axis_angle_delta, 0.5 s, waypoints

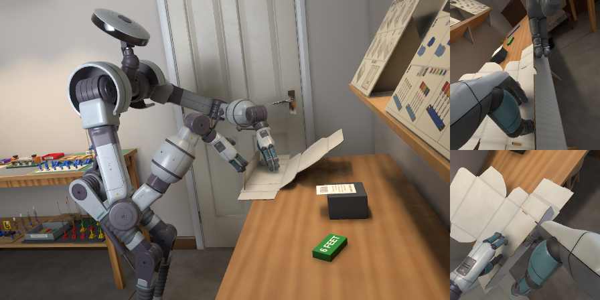R 547 3 112, 21 88 -43, 45 -48 -75, 96, tips 21 -2 154, 29 113 155, 6 118 155. L 666 102 23, 15 6 -99, -36 93 0, 47, tips 21 -24 153, 29 -89 153, 6 -93 154. Base. Camera 871 -1488 495, -24 94 -23, 97 22 -13

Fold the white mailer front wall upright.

right position: -0.9 -0.8 1.8; rotation: -0.81 -0.49 0.32 18.0; gripper: 10.0; thumb: 0.0 0.0 0.0; index: 0.2 0.6 0.0; middle: 0.0 0.0 0.0
left position: -0.1 0.2 -1.3; rotation: 0.91 0.41 -0.01 1.5; gripper: 4.8; thumb: 0.0 0.0 0.0; index: 0.1 -0.3 0.1; middle: 0.0 0.1 0.0
base: 0.0 0.0 0.0
